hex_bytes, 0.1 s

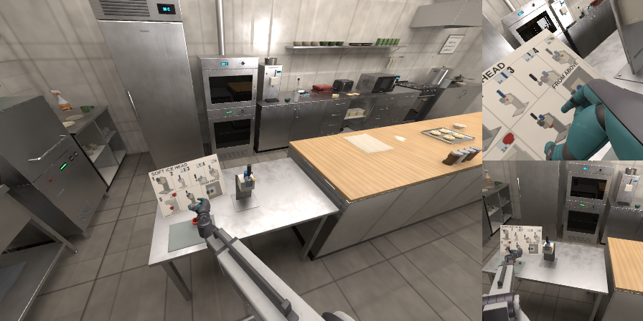R -265 743 596, -81 35 48, 54 10 84, 30, tips 15 13 122, 15 81 123, 6 36 86, -9 31 79, -18 32 70. Base. Camera 876, 0 59 80, 100 0 0

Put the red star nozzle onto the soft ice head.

7AD7CB7CA74579E84AAC3800800800800800800800800800800800800800800800800800800
